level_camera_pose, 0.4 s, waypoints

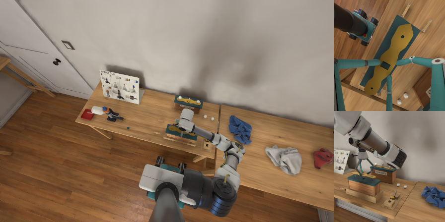R 128 1072 356, 0 100 0, 26 0 97, 48, tips 0 -34 176, 24 14 176, -25 14 176. Base. Camera 1246, 0 89 45, 100 0 0
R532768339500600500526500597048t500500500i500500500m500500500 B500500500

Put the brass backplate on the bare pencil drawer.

R532768339498600497526503596033t500515494i497490497m505490497
